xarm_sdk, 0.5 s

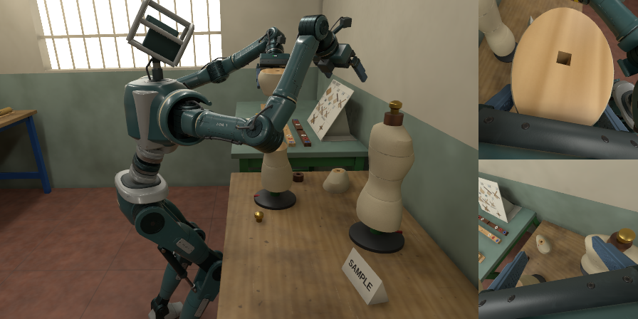R 465 -476 513, 75 14 -65, 18 -98 0, 110. L 400 -202 457, -35 -54 -77, -85 53 2, 105. Base. Camera -302 -1218 651, 44 82 -37, 88 -48 -2
right.set_servo_cartesian([464.9, -476.5, 512.9, -179.8, -49.8, 10.1])
right.set_gripper_position(850)
left.set_servo_cartesian([400.1, -201.5, 456.6, 178.2, -40.0, -120.5])
left.set_gripper_position(812)
base.move(0.0, 0.0, 0.0)

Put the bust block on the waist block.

right.set_servo_cartesian([464.9, -476.2, 512.9, -179.8, -49.7, 10.0])
left.set_servo_cartesian([400.3, -200.8, 445.4, 178.1, -40.2, -120.5])
left.set_gripper_position(735)
base.move(-0.1, -0.1, 0.0)
